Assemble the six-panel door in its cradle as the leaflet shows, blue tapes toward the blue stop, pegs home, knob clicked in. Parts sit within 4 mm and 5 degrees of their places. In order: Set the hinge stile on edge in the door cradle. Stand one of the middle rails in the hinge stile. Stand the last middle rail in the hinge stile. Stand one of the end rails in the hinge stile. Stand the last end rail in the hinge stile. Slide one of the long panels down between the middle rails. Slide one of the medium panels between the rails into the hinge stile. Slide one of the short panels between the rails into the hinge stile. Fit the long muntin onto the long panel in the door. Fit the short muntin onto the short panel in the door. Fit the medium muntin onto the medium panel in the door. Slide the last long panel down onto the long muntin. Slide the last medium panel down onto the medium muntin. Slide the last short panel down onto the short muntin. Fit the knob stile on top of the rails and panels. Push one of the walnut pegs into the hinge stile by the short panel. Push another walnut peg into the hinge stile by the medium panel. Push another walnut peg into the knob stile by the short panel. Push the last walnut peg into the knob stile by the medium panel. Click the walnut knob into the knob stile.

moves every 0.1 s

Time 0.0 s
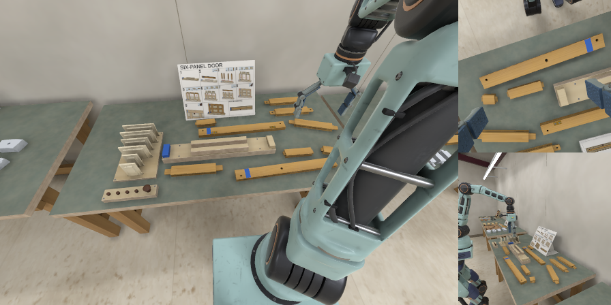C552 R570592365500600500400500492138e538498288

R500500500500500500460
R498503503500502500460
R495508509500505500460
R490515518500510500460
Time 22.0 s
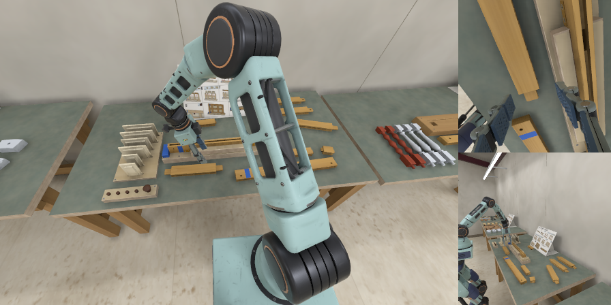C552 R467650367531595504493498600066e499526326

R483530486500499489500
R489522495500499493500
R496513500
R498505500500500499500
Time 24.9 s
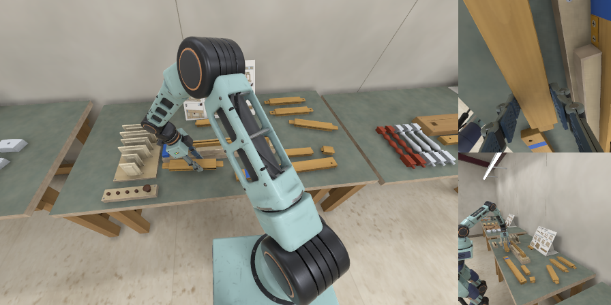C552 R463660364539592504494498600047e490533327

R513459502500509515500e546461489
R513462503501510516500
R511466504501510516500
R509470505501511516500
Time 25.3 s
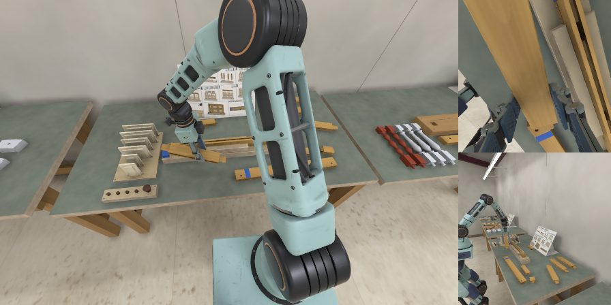C552 R468642365515599501509497600047e509517320

R508473505502511516500
R506476505504510516500
R505478505505510515500
R503481506504511515500
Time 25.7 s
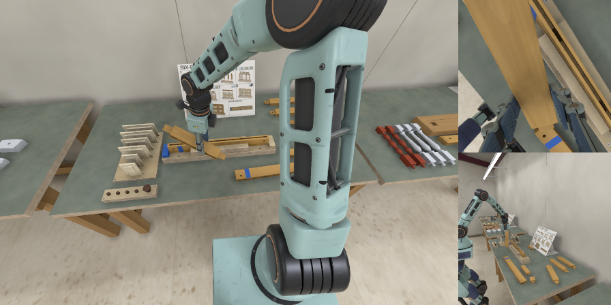C552 R471631367492599507526496597047e522508311

R502482506505511515500
R502484507506511514500
R501486506507511514500
R499489506507511513500
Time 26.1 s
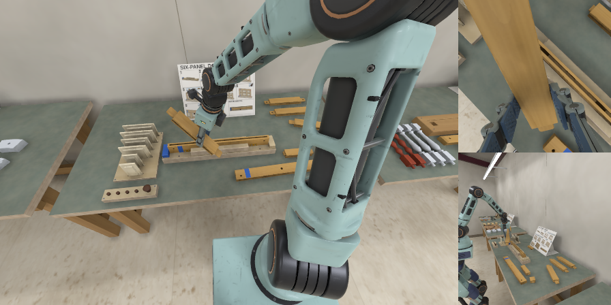C552 R472624370472594518542495590047e530503302

R499490507508512513500
R497491507508512512500
R497492507509512511500
R496494507509513511500
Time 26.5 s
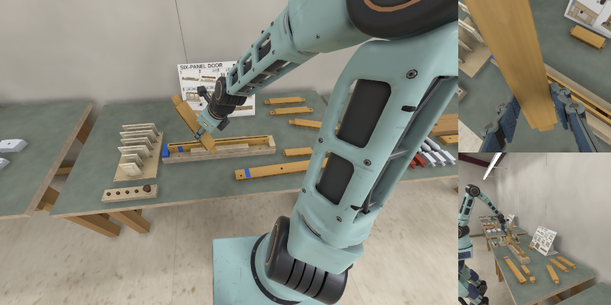C552 R471621373462586533557494582047e535501296

R495495507509513511500
R494496508509513510500
R493497508510514509500e494501505
R492499507510514508500e487502508
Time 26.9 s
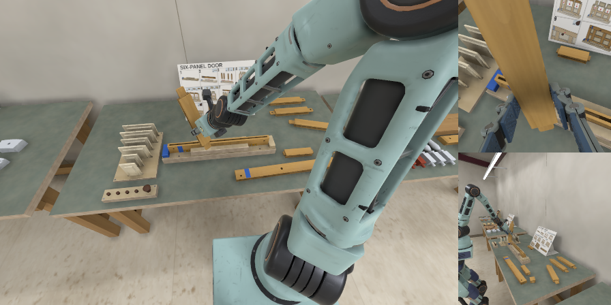C552 R468619377459572556576493565047e536502297

R490500507510515508500e485505514
R491501508509516507500e484508520
R490501508509516506500e482511525
R489501508509515506500e480515528
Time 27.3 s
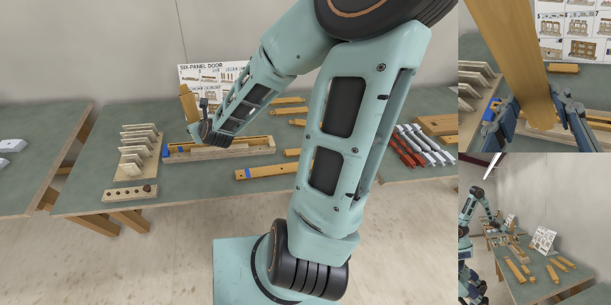C552 R464620380466559574589494545047e530505306

R488503508509516506500e476520531
R486503508508516505500e472523532
R485503508507516505500
R486505507506514504500
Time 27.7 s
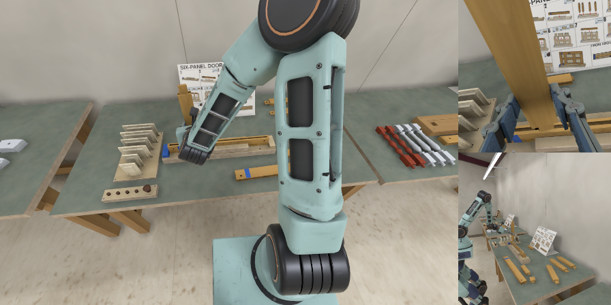C552 R458621383481547586598498522047e518514319

R488509505505511503500
R492512502503506502500
R497514501
R500509500
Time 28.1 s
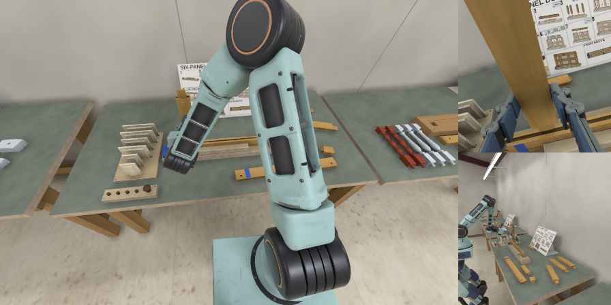C552 R455626385490542590599500511047e510523327

hold
hold
hold
hold
R500501501
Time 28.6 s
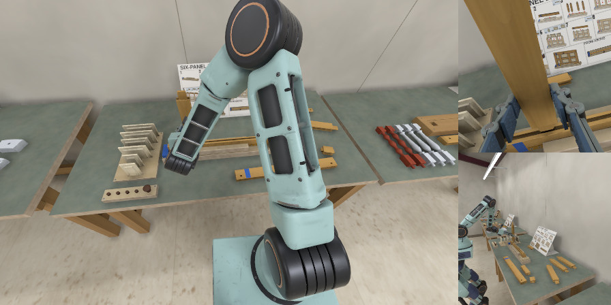C552 R455627385489543590599500512047e510524327

R500503502
R500504501
R500505500
R500506500
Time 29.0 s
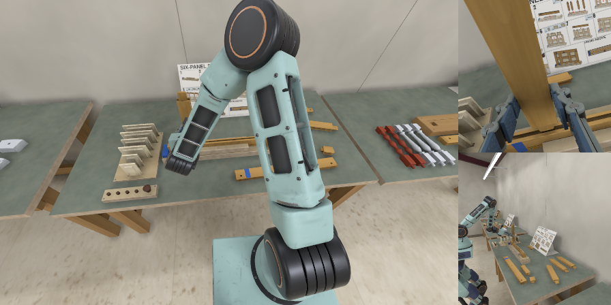C552 R455628385489543590599501512047e509525328

R500506500
R500505500
R500505500
R500505500
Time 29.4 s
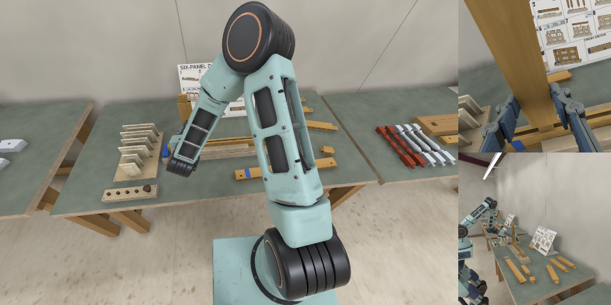C552 R455631385489542590599500512047e508527330

R500505499
R500505499
R500506500
R500506500
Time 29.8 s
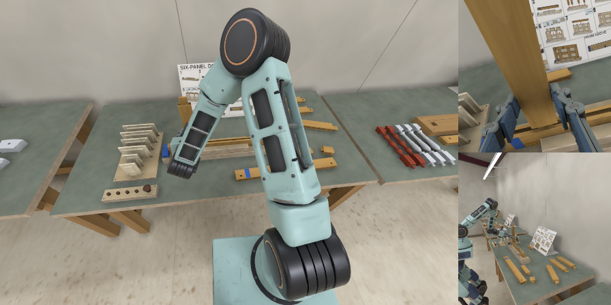C552 R455634385489542590599500512047e507529332

R500505500
R500505500
R500505500
R500505499
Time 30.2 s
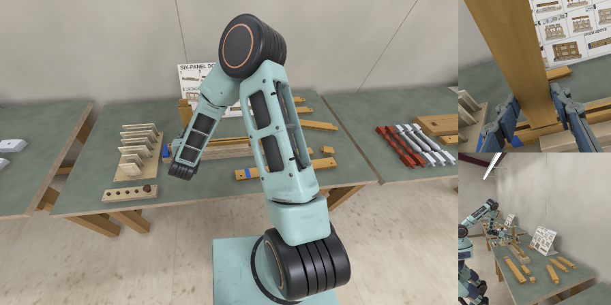C552 R455636385489542590599500512047e506531333

R500505499
R500503500
R500501500
hold
hold
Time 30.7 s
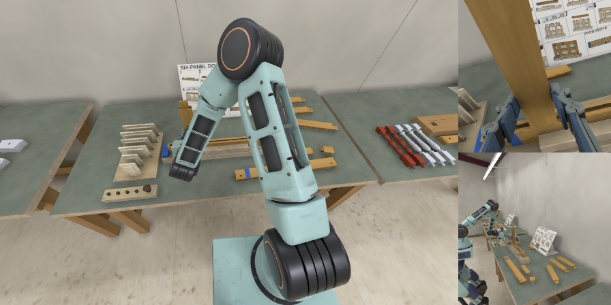C552 R455637385489542590599500512047e506533334

R500501500500500500516
hold
hold
hold
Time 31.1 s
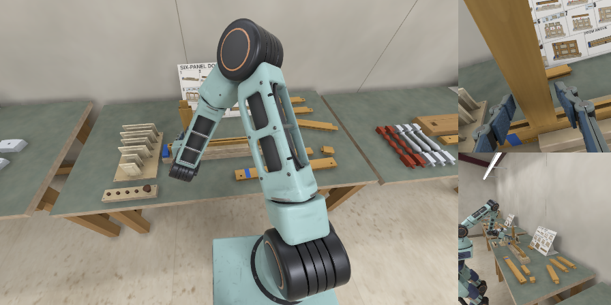C552 R455638385489542590599500512063e506533334

R500498496
R501494488
R502491481
R503489477
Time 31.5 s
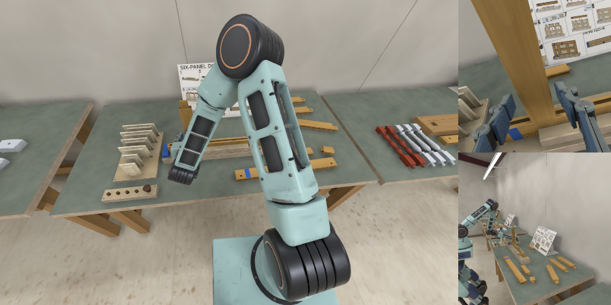C552 R455635380489542590599500512063e505531332

R505495480498500498500
R507506487494500496500
R513513496491499493503
R519513501488497491500
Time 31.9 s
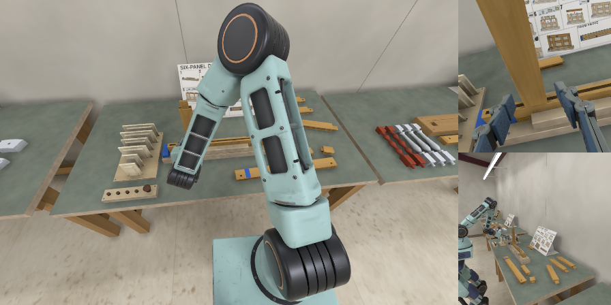C552 R459637375491550586599495513064e507527329

R525510504486495490500
R530505508486493489500
R534501513487492490500
R539498517488490490500
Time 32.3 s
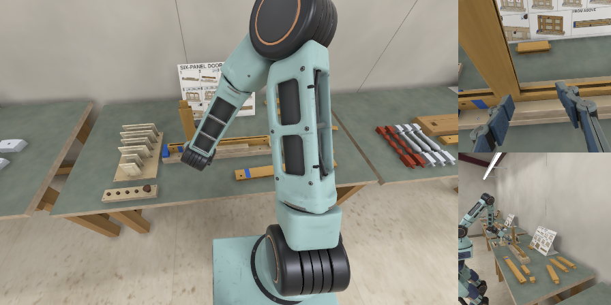C552 R471639378493567574596484524066e520517323

R542497522489488491500
R543497525490487493500
R543501528491487496500
R540505528493488498500
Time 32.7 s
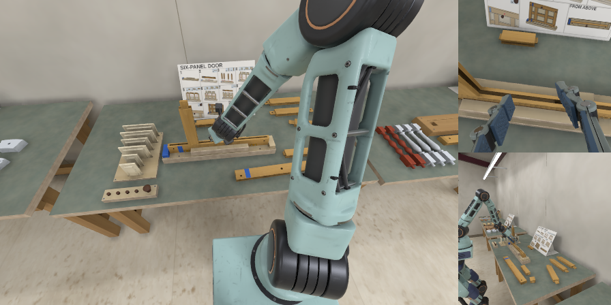C552 R489638389487578562587479544066e533510314

R532508524495490499500
R520507516497494500500
R510504509499497500500
R503502504
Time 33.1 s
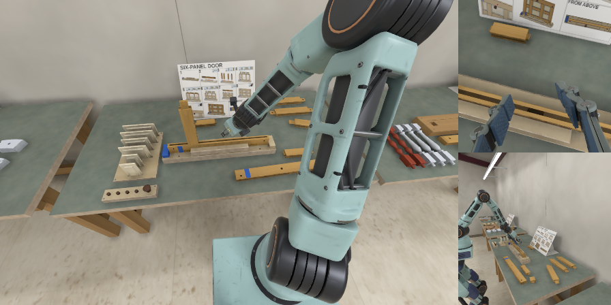C552 R499641396482581556582481555066e540513316

hold
hold
hold
B500499500
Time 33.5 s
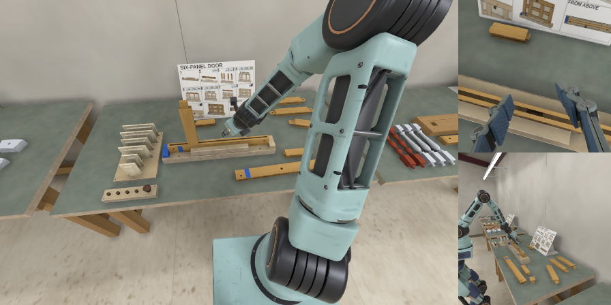C552 R499641397482581556582481555066e540513317

B501495501
B502489501
B503483502
B503478502
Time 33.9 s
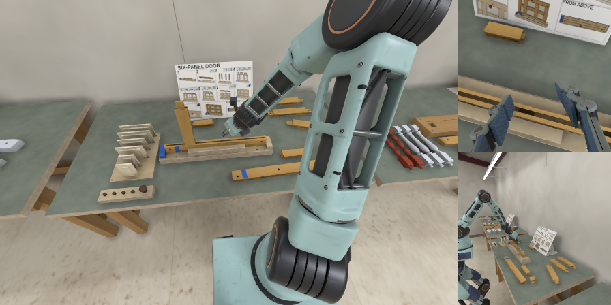C552 R499641397482581556582481554066e539513316

B504473503
B504469504
B505467504
B505465504
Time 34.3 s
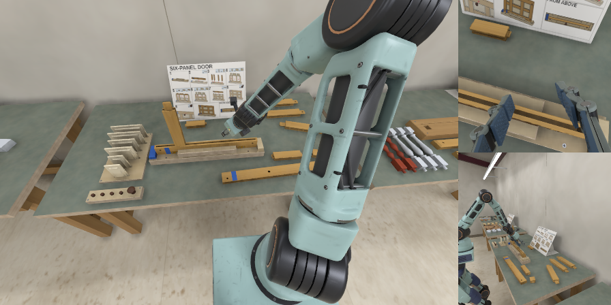C552 R499641397482581556582481554066e539513316

B506465504
B506465504
B505466504
B505468504
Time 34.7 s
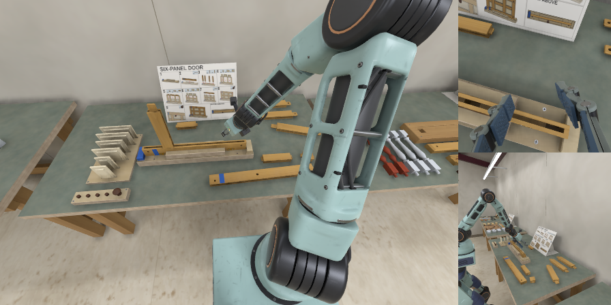C552 R499641397482581556582481554066e539513316

B504471503
B504475502
B503480502
B502485502
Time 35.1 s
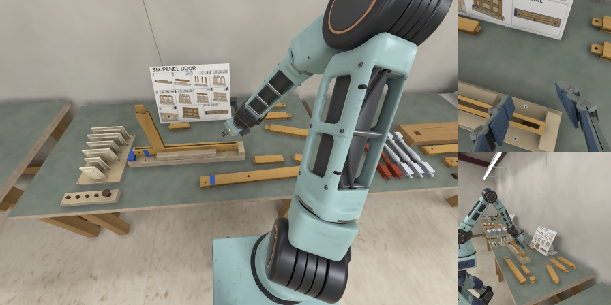C552 R499641397482581556582481555066e540513317

B501490501
hold
hold
hold
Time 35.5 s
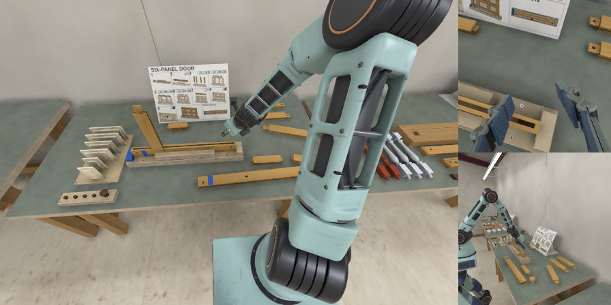C552 R499641397482581556582481555066e541513317

hold
hold
R507499502498497499500
R516500504496494497500
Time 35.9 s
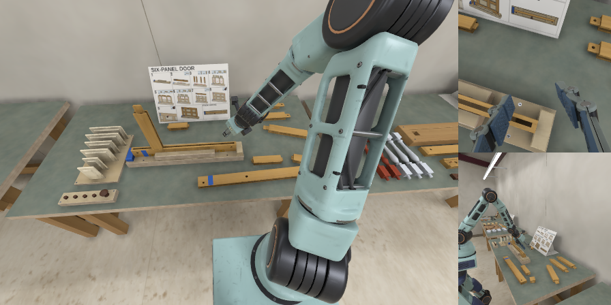C552 R502641397481582554580481557066e540512316

R529502508493491495500
R539504511490489493500
R546505514489488492500
R548507515489488491500
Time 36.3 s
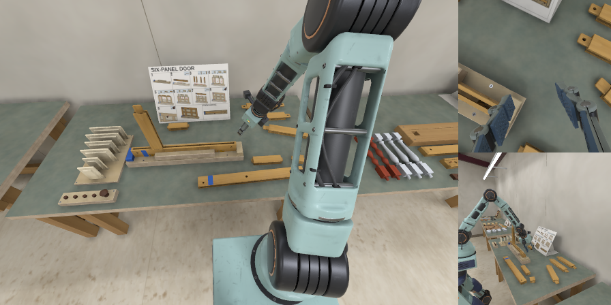C552 R519643402482591538567482572066e533512317

R550511515489489490500e494518522
R549512515488489489500e498522525
R550513515488490488500
R547513516489491488500
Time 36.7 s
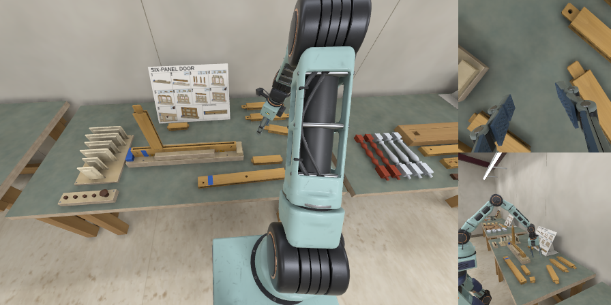C552 R540648409493598519551487585066e531522328

R547513516490491487500
R546513516490491487500
R545513516490492487500
R544513517491492486500
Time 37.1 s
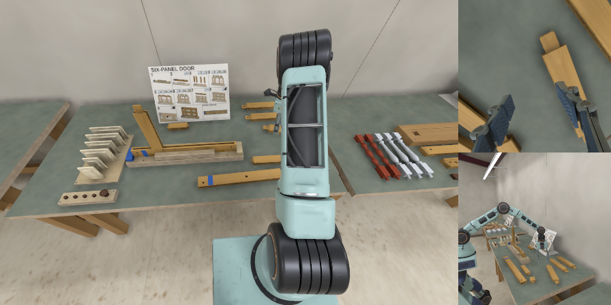C552 R561653416510599503538493592066e531537340

R544513517491492485500
R542513517492493484500
R540513516493494484500
R536511515494494486500
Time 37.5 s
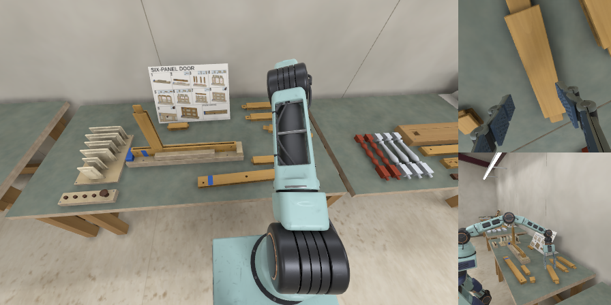C552 R578658423532594493527498596066e532557349

R527508512496496489500
R516506507498498493500
R507502504499498496500
hold
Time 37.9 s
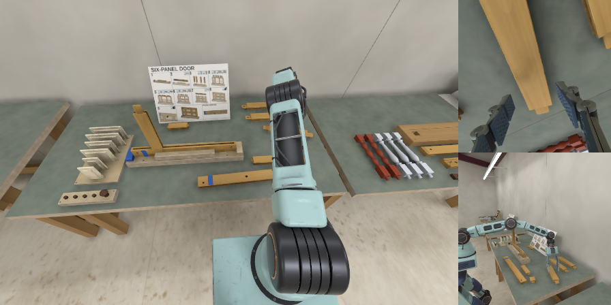C552 R585660426541591490523500597066e533569352

hold
hold
R499507500
R499514499
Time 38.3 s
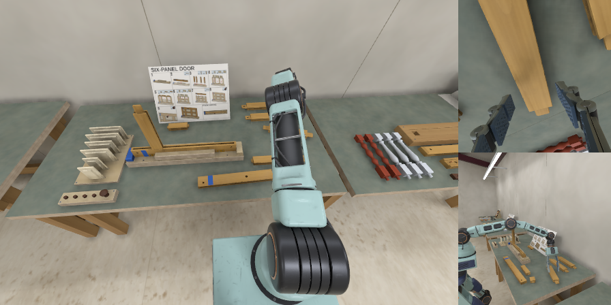C552 R585662426541591490523500597066e533570352

R499520500
R500520500
R500517500
R500509500
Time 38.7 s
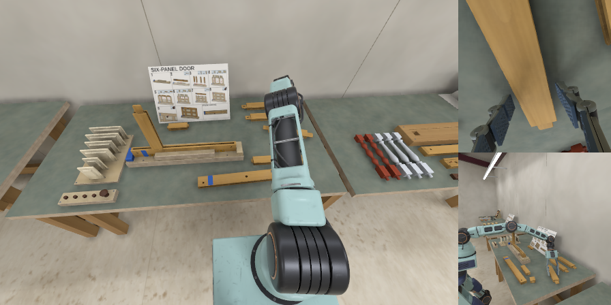C552 R584670426541591490523500597066e533575353

R500504500
hold
hold
R500499500501500500470
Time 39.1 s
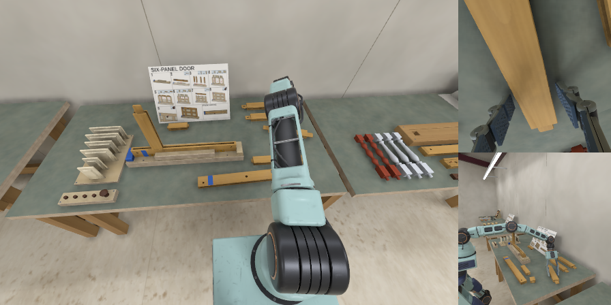C552 R585670426541591491523500597066e534576353

hold
R500500500500500500500
R500501500
hold
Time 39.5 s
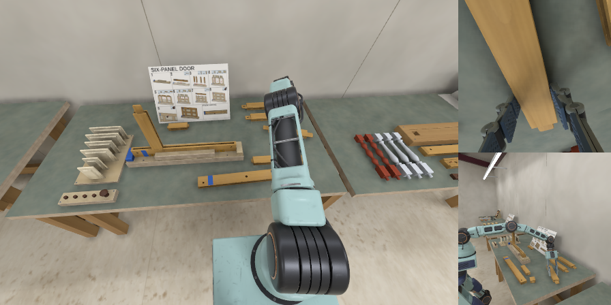C552 R585670426541591491523499597048e533575353

hold
hold
hold
R500492500
R499483500
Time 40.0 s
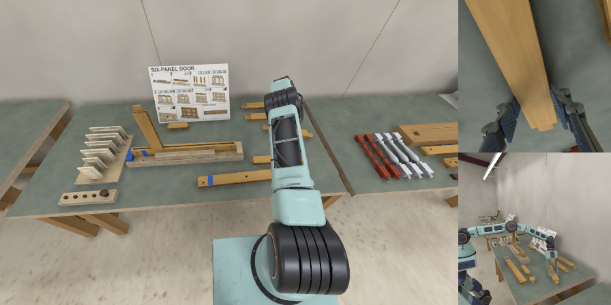C552 R584669425541591491523499597047e533574353

R495475499502501502500
R489474497504503505500
R478476496506504509500
R469480494509505512500
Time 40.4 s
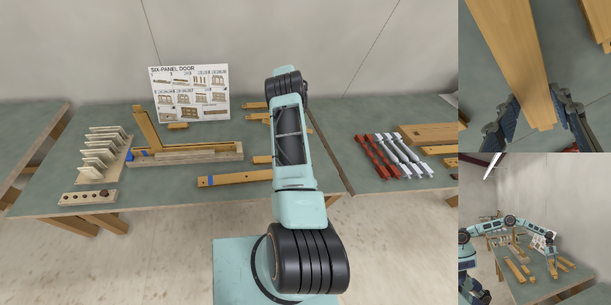C552 R579659425534594495526495596047e531561350

R463482493510506513500
R460483494511506513500
R458483495511506513500
R457483495511507513500
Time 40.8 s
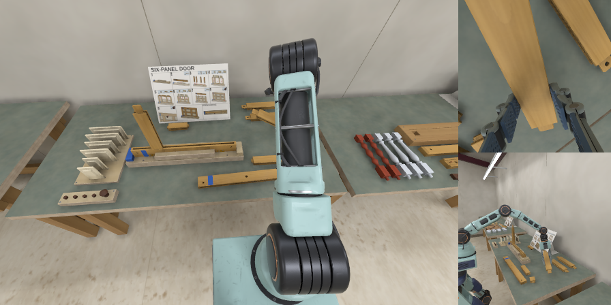C552 R562652422516598510537485592047e529540342

R457484495511507513500
R456484494512507512500
R455484494512507512500
R454484494512507512500
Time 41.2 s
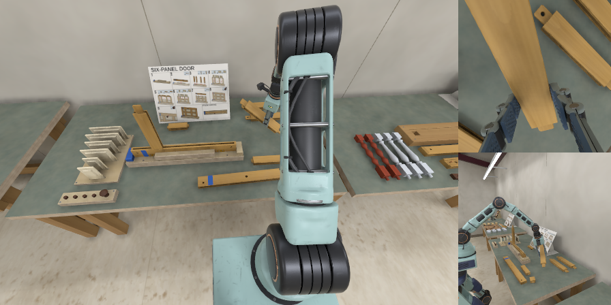C552 R543645420500596527550476584047e527526332

R454485493512508512500
R454485492512508511500
R454485492512508511500
R454485492512508511500
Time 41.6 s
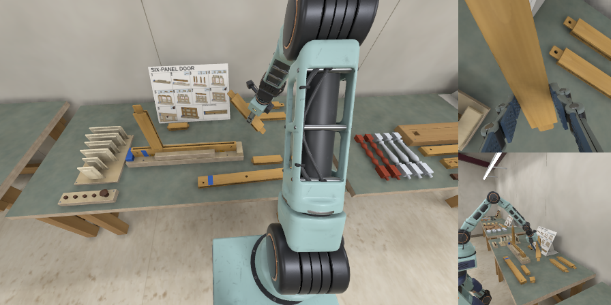C552 R525639417490590543562471573047e528516322

R454486490511509511500
R454486489511510511500
R455486488511510511500e525496493
R456486487511509511500e521500498
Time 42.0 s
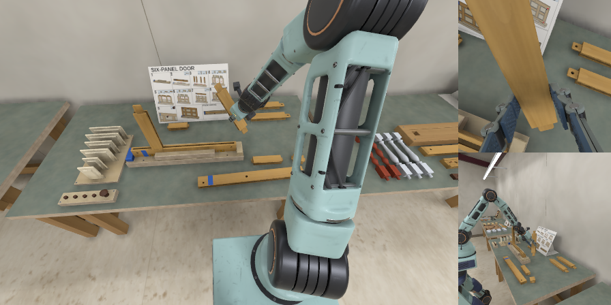C552 R503633411485577562578471556047e535512316

R455486486511510512500e512502501
R456487484511510511500e501504505
R458488481510510511500e493505507
R459489479510511511500e486506510
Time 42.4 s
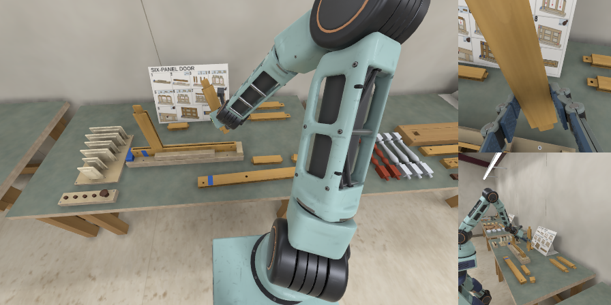C552 R484627404484563576590478538047e536513318

R462490477509511511500e481508512
R464491474509511511500e476509512
R467492471509511511500
R470493468508511511500
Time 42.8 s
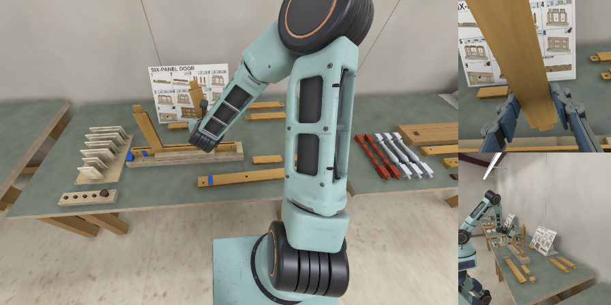C552 R470624394487552585597488522047e526517323

R476497469506510510500
R484503475505507507500
R491509486503504504500
R497512495
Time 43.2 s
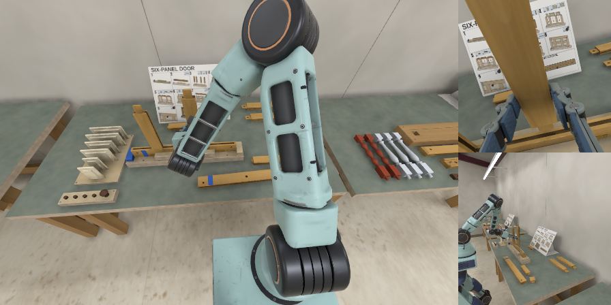C552 R461625382492542590600500508047e515523328

R500508499
hold
R500500500
hold
hold
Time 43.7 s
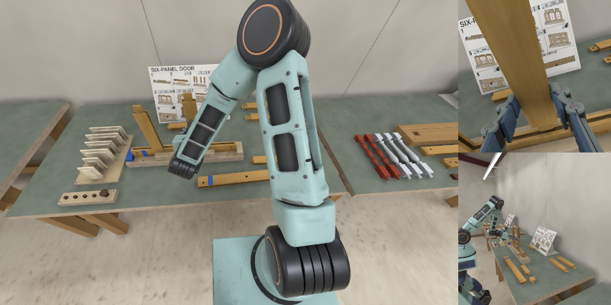C552 R460627382493543590600500508047e514525330

R500501501
R501503501
R501504500
R500505500
